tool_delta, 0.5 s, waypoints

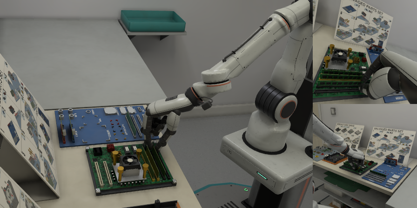R 73 746 1040, -14 97 -20, -98 -10 17, 0, tips 21 55 177, 23 80 178, 9 62 105, -14 57 93, -30 55 84. Base. Camera 791, 5 49 87, 99 -11 0

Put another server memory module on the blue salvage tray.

R509499490495489497501t506541481i508459479m500499491r500501492l501501493 B500500500
